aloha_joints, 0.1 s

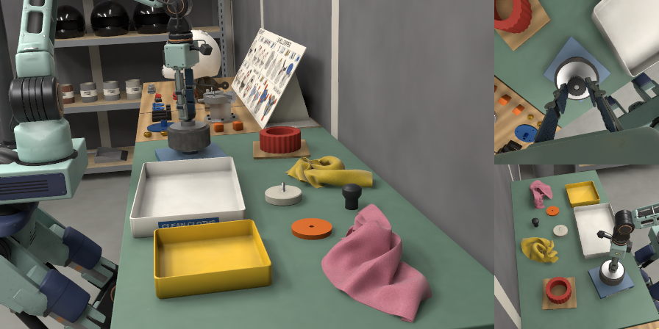R joints 88 -30 90 117 33 67 13, 388 131 146, 1 0 -100, -42 -91 0, 42. Torso joints 230. Base. Camera 378 -1388 480, 11 94 -31, 99 -12 -4
[1.529, -0.530, 1.567, 2.041, 0.582, 1.165, 0.220, 0.30, 0.230, 0.000, 0.000, 0.000]

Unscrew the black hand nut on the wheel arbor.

[1.555, -0.400, 1.674, 2.038, 0.451, 1.107, -0.142, 0.24, 0.230, 0.000, 0.000, 0.000]
